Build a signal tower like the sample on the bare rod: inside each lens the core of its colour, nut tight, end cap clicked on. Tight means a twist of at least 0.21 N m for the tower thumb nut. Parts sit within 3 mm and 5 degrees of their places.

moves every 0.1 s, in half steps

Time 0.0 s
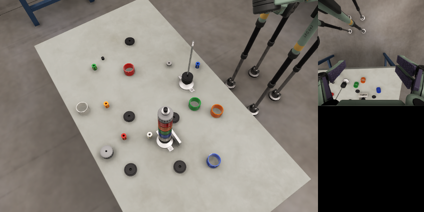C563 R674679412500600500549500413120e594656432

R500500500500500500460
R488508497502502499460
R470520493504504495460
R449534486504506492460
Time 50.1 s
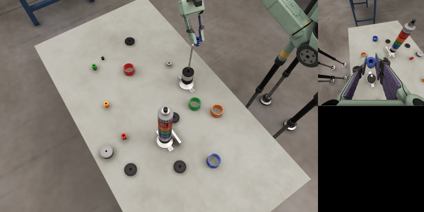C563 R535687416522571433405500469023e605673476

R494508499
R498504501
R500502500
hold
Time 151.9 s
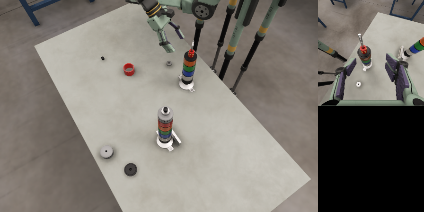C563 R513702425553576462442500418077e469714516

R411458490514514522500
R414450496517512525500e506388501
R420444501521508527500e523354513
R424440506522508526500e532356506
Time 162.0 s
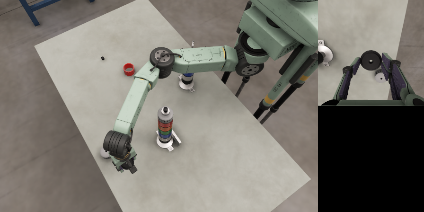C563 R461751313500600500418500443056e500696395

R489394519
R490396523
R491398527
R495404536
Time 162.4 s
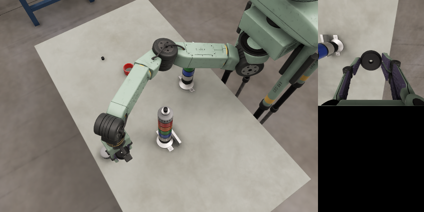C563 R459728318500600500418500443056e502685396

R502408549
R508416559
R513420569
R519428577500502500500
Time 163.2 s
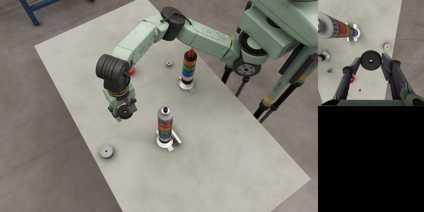C563 R466698346499600499417499444056e508670420

R506494518
hold
hold
hold
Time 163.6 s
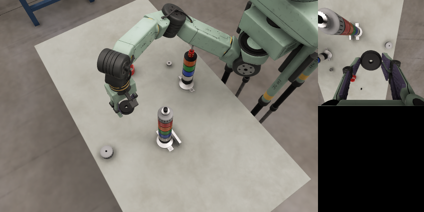C563 R467697349500600500417500444056e508670422

R500500500 B498497500
B495491500
B492485500
B489479501
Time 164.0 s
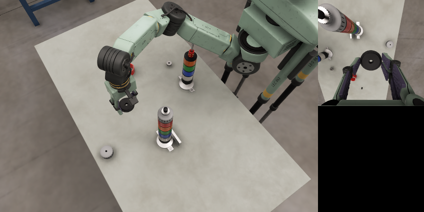C563 R467697352500600500417500444056e508670425

B485474501
B482470501
B481466500
B480463501
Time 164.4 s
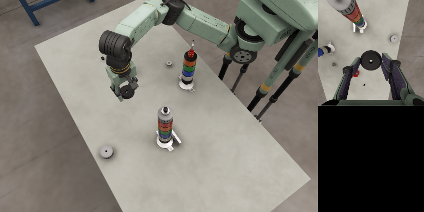C563 R466697367500600500417500444056e508670440

B478460501
B477459501
B476458501
B476459501
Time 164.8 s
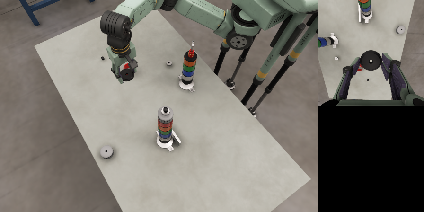C563 R466697386500600500417500444056e507670460

B477461501
B478462501
B480465501
B483469500
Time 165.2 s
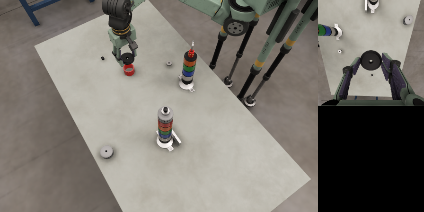C563 R465697405500600499418500443056e506670478

B485473500
B488479501
B491484501
B495490500
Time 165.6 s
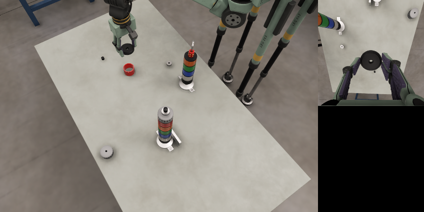C563 R465697416500600499418500443056e506670490

hold
hold
hold
hold
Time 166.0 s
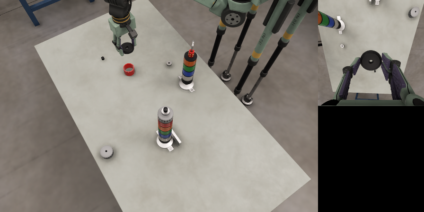C563 R465697417500600500418500443056e505670491

hold
hold
hold
R499522511
R497546525
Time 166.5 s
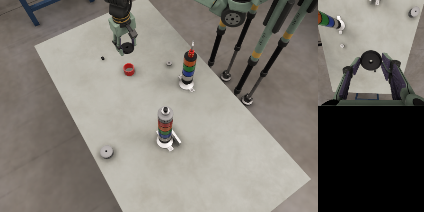C563 R465699418500600500418500443056e505670492

R495570539500502500500
R493586546
R491592550
R489592549
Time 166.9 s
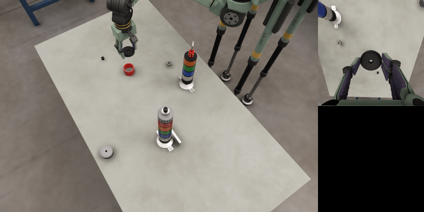C563 R463716427500600500417500444056e505679504

R485594547500502500500
R483592543
R483594543
R481592540
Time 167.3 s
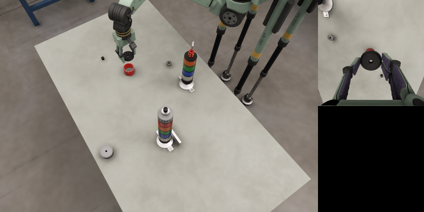C563 R460737437500600500417500445056e506690514

R479594539
R480592536
R487574525
R492550516
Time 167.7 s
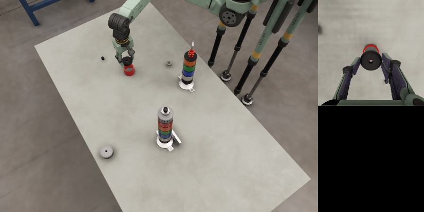C563 R456756445500600500417500445056e508700519

R496532508
R498520504
R498510501
R500504500
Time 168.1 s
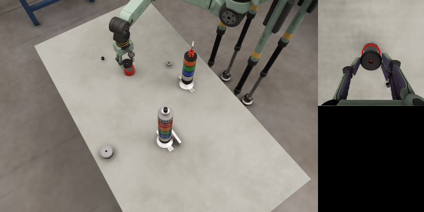C563 R455761446500600500417500445056e508703520

R500502500
hold
hold
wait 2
R505506494
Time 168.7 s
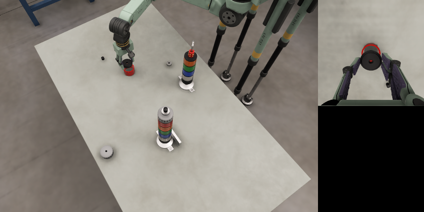C563 R455762446500600500417500445056e508703520

R509512488
R509516488
R505516491
R502514496
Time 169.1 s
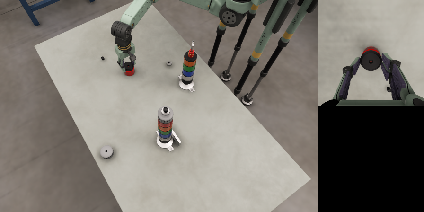C563 R457765444500600500417500445056e507704519

R500512497
R500510500
R500506500
hold
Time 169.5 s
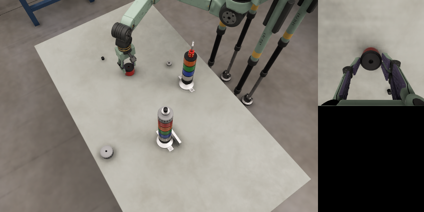C563 R457767444500600500417500445056e507705519

hold
R500500500500500500524
hold
hold
hold
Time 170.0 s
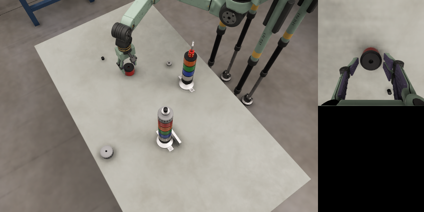C563 R457767444500600500417500445070e507705519

hold
hold
R500502500498500497500
R500504500491500492500
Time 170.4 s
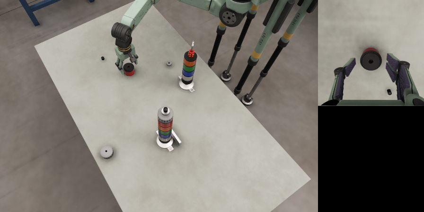C563 R457767443501600499417500445080e507706519

R498506501483502488500
R498506501475502484500
R501508502471500482500
R500510500470500480500
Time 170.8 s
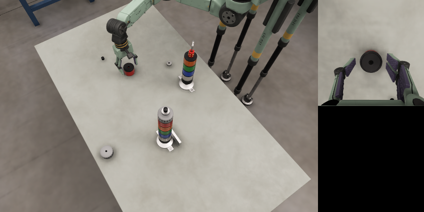C563 R457768444512598483416500445080e509712522

R498508501470502480500
R498508501471502482500
R498508501471502482500
R501508502473502481500
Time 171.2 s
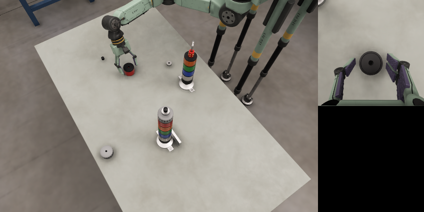C563 R456770444525589461416500446080e512722524

R501508502473502481500
R498508501471502482500
R498508501473500485500
R500506500480500487500
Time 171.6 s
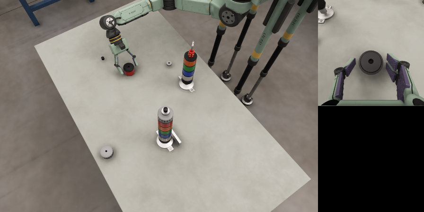C563 R456772444535575443415500447080e514730523

R500502500489500493500
R500500500
hold
hold
hold
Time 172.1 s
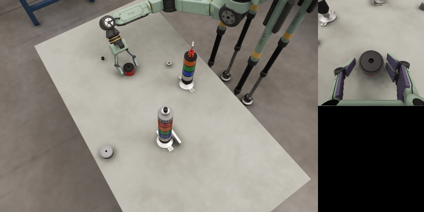C563 R456772444537571440415500447080e514732523

R500500500499500498473
hold
hold
hold
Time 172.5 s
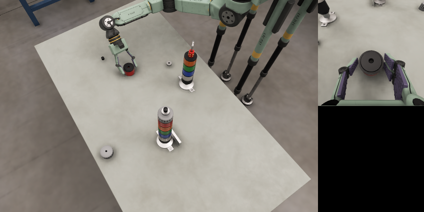C563 R456772444538570440415500447065e514732522

hold
hold
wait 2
R502486499500500500494
R506462498
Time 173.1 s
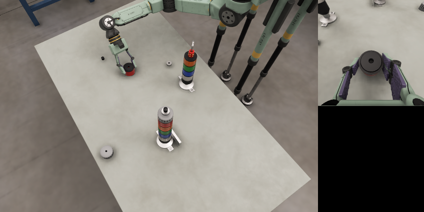C563 R456771444538570440415500447057e514732523

R516434495
R532412493
R549404488500502500500
R559406485
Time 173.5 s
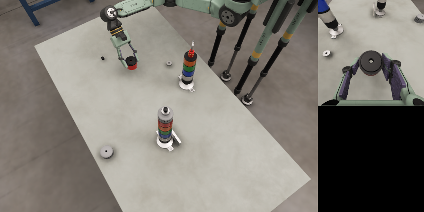C563 R463754442536571440415499448057e516726528

R564410481
R567412481500500497500
R567412481
R568414480499500498500
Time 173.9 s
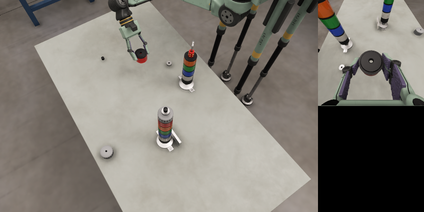C563 R477735438536571440414500449057e518719533

R568412480
R567414481
R567414481
R568412480
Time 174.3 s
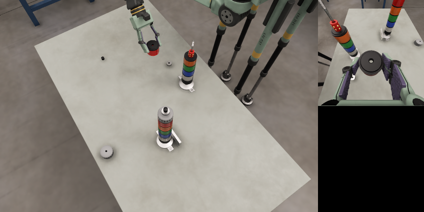C563 R492716434536571440414500449057e520711536

R568412480
R565416480e503446500
R570414479
R571418481
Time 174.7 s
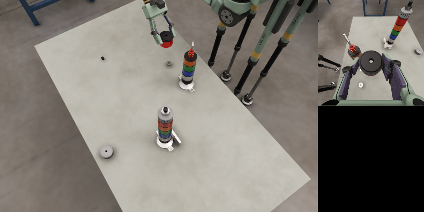C563 R507697429536571440414500449057e521699536

R577424478
R581432478
R584460478
R581500480
